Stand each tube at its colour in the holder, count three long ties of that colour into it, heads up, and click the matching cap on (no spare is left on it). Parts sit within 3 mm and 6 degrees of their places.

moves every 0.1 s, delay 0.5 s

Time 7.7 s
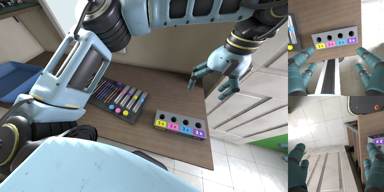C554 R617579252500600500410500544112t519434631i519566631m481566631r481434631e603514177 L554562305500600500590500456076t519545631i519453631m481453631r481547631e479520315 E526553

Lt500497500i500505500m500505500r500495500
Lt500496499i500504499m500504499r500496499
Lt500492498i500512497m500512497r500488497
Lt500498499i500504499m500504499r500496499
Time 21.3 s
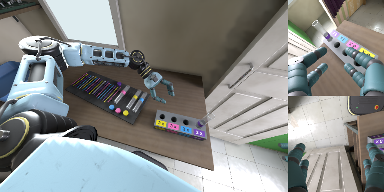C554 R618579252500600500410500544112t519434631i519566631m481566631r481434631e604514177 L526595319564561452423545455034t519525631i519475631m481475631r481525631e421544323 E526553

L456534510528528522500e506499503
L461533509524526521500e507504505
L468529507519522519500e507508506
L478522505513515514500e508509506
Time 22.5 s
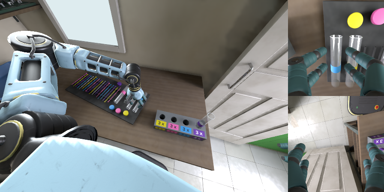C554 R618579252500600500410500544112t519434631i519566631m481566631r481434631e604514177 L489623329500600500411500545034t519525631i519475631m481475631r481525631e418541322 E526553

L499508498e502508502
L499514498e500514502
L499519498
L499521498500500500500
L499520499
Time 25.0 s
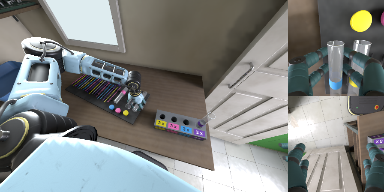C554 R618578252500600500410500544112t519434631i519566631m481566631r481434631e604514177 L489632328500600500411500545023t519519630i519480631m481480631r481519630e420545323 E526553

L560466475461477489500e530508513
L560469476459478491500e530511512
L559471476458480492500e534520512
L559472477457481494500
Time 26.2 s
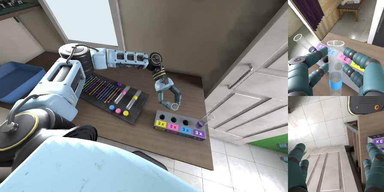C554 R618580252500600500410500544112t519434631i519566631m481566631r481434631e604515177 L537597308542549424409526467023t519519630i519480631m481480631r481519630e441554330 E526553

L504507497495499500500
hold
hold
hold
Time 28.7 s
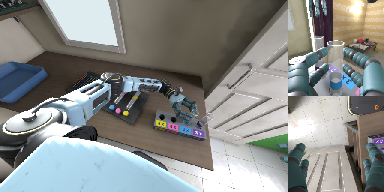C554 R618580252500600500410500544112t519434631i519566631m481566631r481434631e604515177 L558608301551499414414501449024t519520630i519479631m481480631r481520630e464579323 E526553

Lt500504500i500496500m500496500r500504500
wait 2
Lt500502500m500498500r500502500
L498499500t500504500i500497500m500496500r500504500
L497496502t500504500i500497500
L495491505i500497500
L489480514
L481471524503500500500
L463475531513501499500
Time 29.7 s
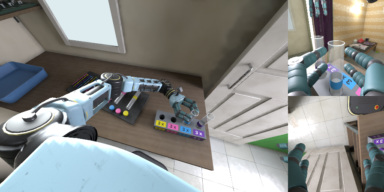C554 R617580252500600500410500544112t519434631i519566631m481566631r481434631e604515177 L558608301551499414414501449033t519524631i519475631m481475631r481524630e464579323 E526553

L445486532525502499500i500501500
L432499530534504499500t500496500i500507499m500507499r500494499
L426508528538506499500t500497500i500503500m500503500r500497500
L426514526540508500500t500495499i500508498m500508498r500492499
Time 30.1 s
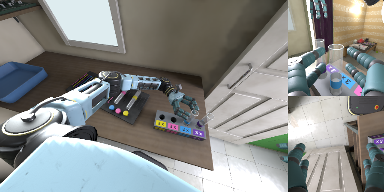C554 R617580252500600500410500544112t519434631i519566631m481566631r481434631e604515177 L556604304551500414414501449040t519528631i519472631m481472631r481528630e463577324 E526553

L426517526540510501500t500500501i500500501m500500501r500501500
L427518525540512502500r500501501
L426519525539514503500t500501501i500497501
L427519525538516505500
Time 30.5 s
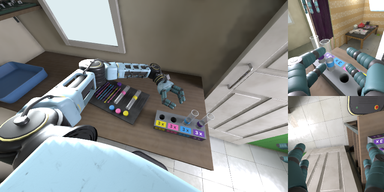C554 R617580252500600500410500544112t519434631i519566631m481566631r481434631e604515177 L541600314550519416413513452038t519527631i519473631m481472631r481527630e447567328 E526553

L427520525537518506500
L427520525536519508500
L427520525536520509500
L428519525535520511500
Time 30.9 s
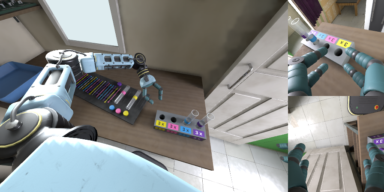C554 R618580252500600500410500544112t519434631i519566631m481566631r481434631e604515177 L513607324542560432409533474033t519525631i519476631m481476631r481524630e427556326 E526553

L430519524533520513500
L437518522528519513500
L448516518523516512500
L464512512516511509500
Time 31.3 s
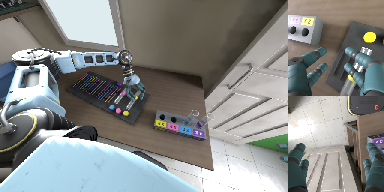C554 R618580252500600500410500544112t519434631i519566631m481566631r481434631e604515177 L491614332528584454406533503034t519525631i519475631m481475631r481525631e412552319 E526553

L479509507510507506500
L490505503
hold
hold
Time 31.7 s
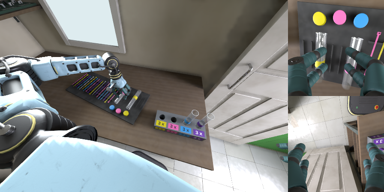C554 R618580252500600500410500544112t519434631i519566631m481566631r481434631e604515177 L465622342508599489408512537034t519525631i519475631m481475631r481525631e399552308 E526553

hold
hold
hold
hold
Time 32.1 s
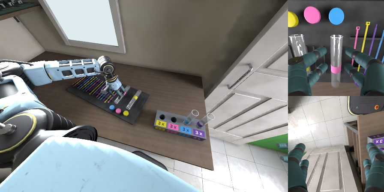C554 R618580252500600500410500544112t519434631i519566631m481566631r481434631e604515177 L458625345501600500411501545034t519525631i519475631m481475631r481525631e395552303 E526553

L501500499
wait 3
L499503498500500501500
L499507497
L499513497
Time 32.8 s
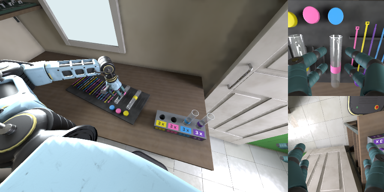C554 R618580252500600500410500544112t519434631i519566631m481566631r481434631e604515177 L458625345501600500411501545034t519525631i519475631m481475631r481525631e395552303 E526553

L499518498
L499520498
L499519499
L499515499
L499509499
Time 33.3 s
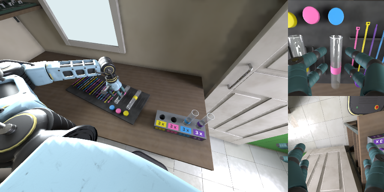C554 R618580252500600500410500544112t519434631i519566631m481566631r481434631e604515177 L458626345500600500411500545034t519525631i519475631m481475631r481525631e396553304 E526553

L499504499
Lt500494500i500505500m500506500r500495500
L500499499
L500498499i500505500m500506500r500495500
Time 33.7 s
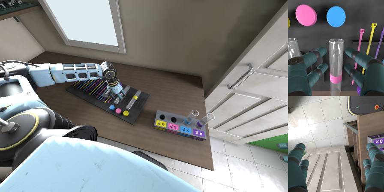C554 R618580252500600500410500544112t519434631i519566631m481566631r481434631e604515177 L457632344500600500411500545034t519525631i519475631m481475631r481525631e397554305 E526553

Lt500499500i500505500m500501500r500495500
Lt500496499i500505499m500506498r500496499
Lt500490496i500514495m500515494r500487495
Lt500484494i500522491m500524490r500478491
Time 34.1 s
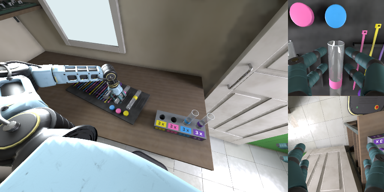C554 R618580252500600500410500544112t519434631i519566631m481566631r481434631e604515177 L457635344500600500411500545034t519525631i519475631m481475631r481525631e397554305 E526553

Lt500483493i500525489m500526489r500476489
Lr500477490
L500496499
L500489499
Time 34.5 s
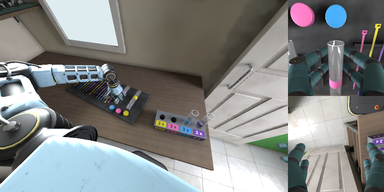C554 R618580252500600500410500544112t519434631i519566631m481566631r481434631e604515177 L457634344500600500411500545026t519521632i519479632m481478632r481521631e397554305 E526553

L502474498500499499500
L507461496498497497500
L523455488492489491500
L540457480485482485500
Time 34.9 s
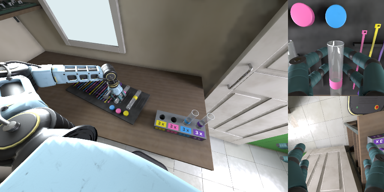C554 R618580252500600500410500544112t519434631i519566631m481566631r481434631e604515177 L457634344500600500411500545023t519519630i519480631m481480631r481519631e397554305 E526553

L554462474478476481500
L560467471474473479500
Re499500500 L563470470471472479500e512495514
L563472469469473480500e514496514
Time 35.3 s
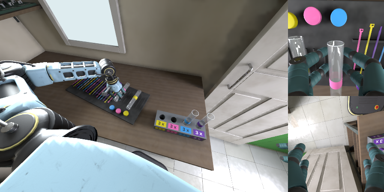C554 R618580252500600500410500544112t519434631i519566631m481566631r481434631e604515177 L458627344501600500410501544023t519519630i519480631m481480631r481519631e396553303 E526553

L564473469466474482500e515497516
L564474469464475483500e517500516
L564475470461477484500
L563477471460479485500
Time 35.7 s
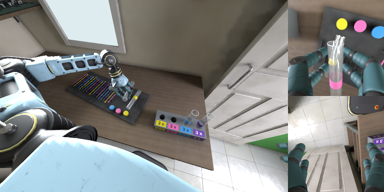C554 R618580252500600500410500544112t519434631i519566631m481566631r481434631e604515177 L477612335526594479405529513023t519519630i519480631m481480631r481519631e397552306 E526553

L562479471458481486500
L562481471457484488500
L561484472456487489500
L559487473456489490500
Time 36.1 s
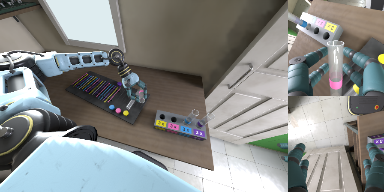C554 R618579252500600500410500544112t519434631i519566631m481566631r481434631e604514177 L497603325550577460413543475023t519519630i519480631m481480631r481519631e403550312 E526553

L552496476460492491500
L542504480467495492500
L527509487478497495500
L514509493488498497500
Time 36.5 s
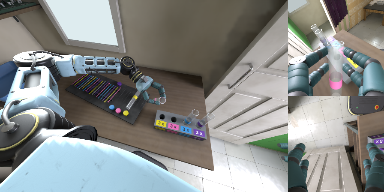C554 R618579252500600500410500544112t519434631i519566631m481566631r481434631e604514177 L519595315570545444429534438023t519519630i519480631m481480631r481519631e411553318 E526553

L505507497
hold
hold
hold
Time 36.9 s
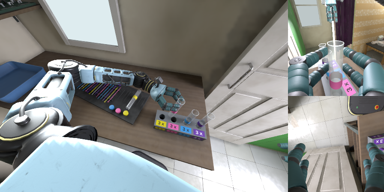C554 R618579252500600500410500544112t519434631i519566631m481566631r481434631e604514177 L539592306578506438438505422023t519519630i519480631m481480631r481519631e423564324 E526553

L499501500
L499503500501499500500
L499507499501499499500
L499512499501499499500
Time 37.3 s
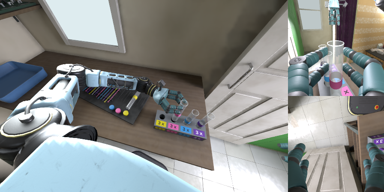C554 R618579252500600500410500544112t519434631i519566631m481566631r481434631e604514177 L542594305579500439439500421023t519519630i519480631m481480631r481519631e427569324 E526553

L499516499
L500517500
L500518499
L499518499
L499517499
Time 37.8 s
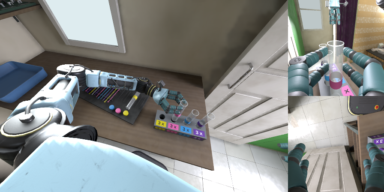C554 R618579252500600500410500544112t519434631i519566631m481566631r481434631e604514177 L542595305580501440440501420023t519519630i519480631m481480631r481519631e427569324 E526553

L499515499
L499511499
L499507499
hold
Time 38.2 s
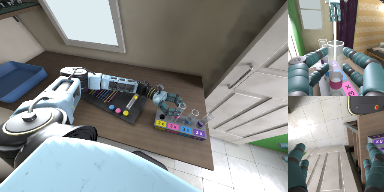C554 R618579252500600500410500544112t519434631i519566631m481566631r481434631e604514177 L542601305580500440440501420023t519519630i519480631m481480631r481519631e428572323 E526553

Lt500485494i500525488
hold
hold
Lt500492498i500513496m500513496r500488496
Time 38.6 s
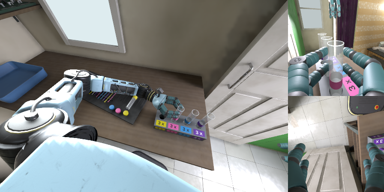C554 R618579252500600500410500544112t519434631i519566631m481566631r481434631e604514177 L542606305580500440440501420023t519519630i519480631m481480631r481519631e430575323 E526553

Lt500499500i500500501m500499500r500499500
Lt500502500i500498500m500498500r500502500
Lt500504500i500496500m500496500r500504500
Lt500504500i500496500m500496500r500504500
Li500497500
Lt500502500r500502500
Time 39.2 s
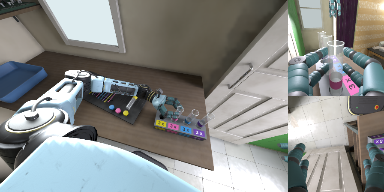C554 R618579252500600500410500544112t519434631i519566631m481566631r481434631e604514177 L542607305580500440440501420023t519519630i519480631m481480631r481520631e430575323 E526553

Lt500502500r500502500
L498498501t500504500i500497500m500497500r500504500
L496495502t500504500
L490487506
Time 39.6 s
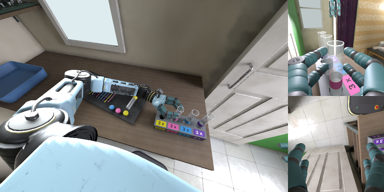C554 R618579252500600500410500544112t519434631i519566631m481566631r481434631e604514177 L542607305580500440440501420031t519523631i519476631m481476631r481523631e430575323 E526553

L482475512
L471472519508501502500
L461479522521502504500
L456492522533504506500t500498500i500504499m500504499r500497500
L456503520540506508500t500493499i500512497m500512497r500489498
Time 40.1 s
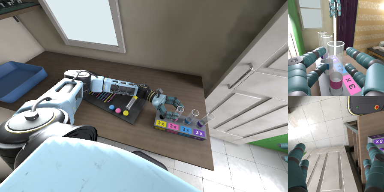C554 R618579252500600500410500544112t519434631i519566631m481566631r481434631e604514177 L542607305580500440440501420037t519526631i519473631m481474631r481526631e429575323 E526553

L457511518543509510500t500497500i500506499m500505499r500495500
L459515517543512511500t500491498i500513497m500513497r500487497
L459517516542515512500t500501501i500496501m500496501r500503501
L460518516541517513500
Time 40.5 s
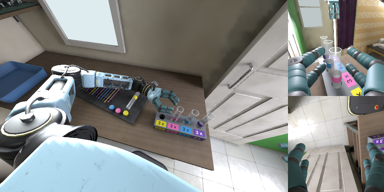C554 R618579252500600500410500544112t519434631i519566631m481566631r481434631e604514177 L533599311580508440440507421041t519528631i519472631m481472631r481528631e421567322 E526553

L459519517539520514500
L459519517538522515500m500496501
L459519517536524517500
L459519517534526519500
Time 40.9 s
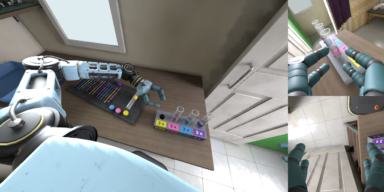C554 R618579252500600500410500544112t519434631i519566631m481566631r481434631e604514177 L518603317572543446431536437027t519523630i519480630m481480630r481521630e411556318 E526553

L459520517532527521500
L460520517530528522500e503492502
L462519516526527522500
L467517513521525520500
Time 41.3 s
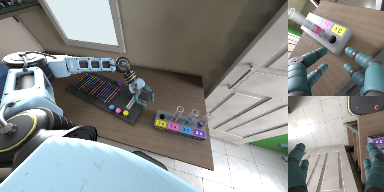C554 R618579252500600500410500544112t519434631i519566631m481566631r481434631e604514177 L504610323553575460415546473033t519525631i519476631m481476631r481524631e407552315 E526553

L474514510515519517500
L483510506510512512500
L491507503506506507500
L496503501503503503500
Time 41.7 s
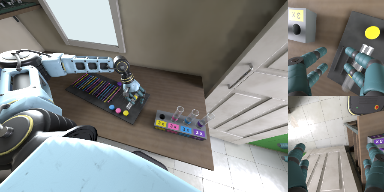C554 R618579252500600500410500544112t519434631i519566631m481566631r481434631e604514177 L490617330525595481405528517034t519525631i519475631m481475631r481525631e406549314 E526553

hold
L499500499
hold
hold
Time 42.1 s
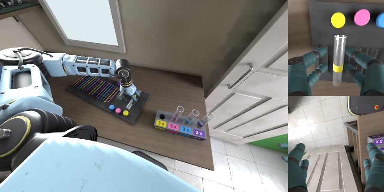C554 R618579252500600500410500544112t519434631i519566631m481566631r481434631e604514177 L480622334503600498409503542034t519525631i519475631m481475631r481525631e407549315 E526553

L499504499
L499508498
L499514498499500500500
L499519497
L499521498
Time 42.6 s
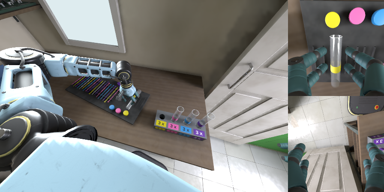C554 R618579252500600500410500544112t519434631i519566631m481566631r481434631e604514177 L479623334500600500411500545034t519525631i519475631m481475631r481525631e407549315 E526553

L499520499
L499515499
L499510499
hold
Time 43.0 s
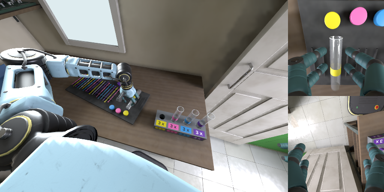C554 R618579252500600500410500544112t519434631i519566631m481566631r481434631e604514177 L479626334500600500411500545034t519525631i519475631m481475631r481525631e408549316 E526553

Lt500494500i500505500m500505500r500495500
Li500509500
L500499499t500494500i500504500r500495500
Lt500499500i500499500m500502500r500495500
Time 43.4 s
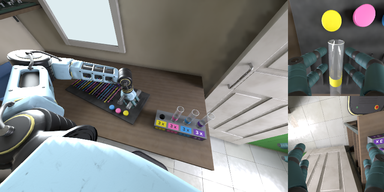C554 R618579252500600500410500544112t519434631i519566631m481566631r481434631e604514177 L479633334500600499411500545034t519525631i519475631m481475631r481525631e409551317 E526553

Lt500495498i500505498m500506498r500494498
L499499500t500489496i500516495m500515495r500485495
Lt500484493i500526490m500524490r500478490
Lt500484494i500526489m500525490r500477490
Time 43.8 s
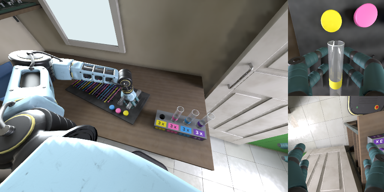C554 R618579252500600500410500544112t519434631i519566631m481566631r481434631e604514177 L479634334500600500411500545026t519521632i519479631m481478631r481521631e409552317 E526553

L500499499
L500495499
L500489499
L501473498499499499500
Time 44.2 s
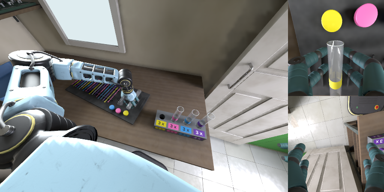C554 R618579252500600500410500544112t519434631i519566631m481566631r481434631e604514177 L479634334500600500411500545024t519519631i519479631m481479631r481519631e409552317 E526553

L505459496496497497500e495487495
L516452490486491493500
L528453484475484489500
L537458480467479487500
L540462479463477487500
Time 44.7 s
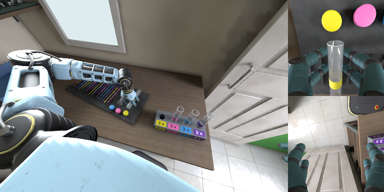C554 R618579252500600500410500544112t519434631i519566631m481566631r481434631e604514177 L479632334500600500411500545023t519518630i519479631m481480631r481519631e409551317 E526553

L541466479461478489500
L541468478460479491500
L541470479458480493500
L540472480457482494500
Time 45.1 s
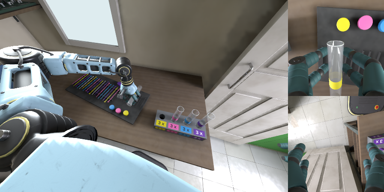C554 R618579252500600500410500544112t519434631i519566631m481566631r481434631e604514177 L482620332505599491408508539023t519518630i519479631m481480631r481519631e408547316 E526553

L540475481456484496500
L539477481456486498500
L539480482455488499500
L537484483456491500500
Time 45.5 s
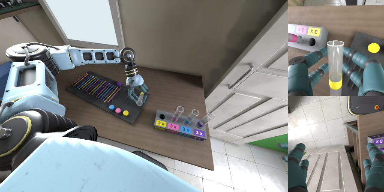C554 R618579252500600500410500544112t519434631i519566631m481566631r481434631e604514177 L498605323527583451405531501023t519518630i519479631m481480631r481519631e413547320 E526553

L533493486460494500500
L527502489466496500500
L517508492477497500500
L509510495487498500500
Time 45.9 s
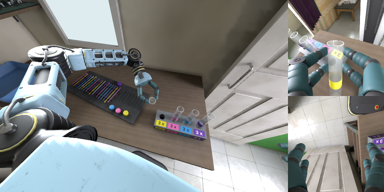C554 R618579252500600500410500544112t519434631i519566631m481566631r481434631e604514177 L512596315542549424410527467023t519518630i519479631m481480631r481519631e421552324 E526553

hold
hold
L499501499
hold
